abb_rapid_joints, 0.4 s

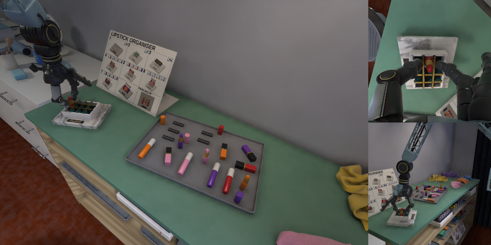R joints -31 49 -6 107 11 20 -2, 639 291 80, 6 3 -100, 94 34 7, 27, tips 0 -27 176, 30 113 166, 0 24 178, -30 118 163. Torso joints 642. Camera 224 -422 581, 70 30 -65, 45 -89 8
MoveAbsJ [-31.2,48.7,-5.5,107.5,10.9,20.4,-2.3], vmax, fine, tool0;
g_MoveTo 27.3;
Set_thumb [0.0,-26.6,176.0];
Set_index [30.3,112.7,166.1];
Set_middle [0.0,24.0,178.1];
Set_ring [-30.3,117.7,163.0];
Set_torso [641.8];

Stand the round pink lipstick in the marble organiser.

MoveAbsJ [-31.0,46.6,-5.8,108.3,10.6,21.7,-2.4], vmax, fine, tool0;
g_MoveTo 27.4;
Set_index [30.3,124.7,156.8];
Set_middle [0.0,24.3,178.1];
Set_ring [-30.3,125.0,156.8];
